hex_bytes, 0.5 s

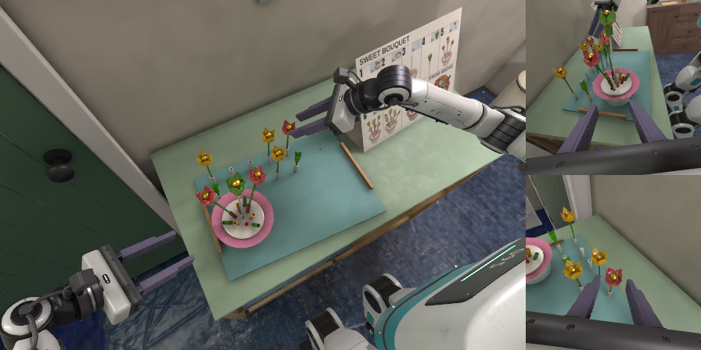R 85 590 468, -65 73 21, 31 0 95, 50. L -198 598 138, 62 56 55, 67 0 -75, 60. Camera 765, -2 88 47, 100 2 0

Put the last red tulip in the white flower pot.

80780B9AA8167E98139CD800800800800800800870
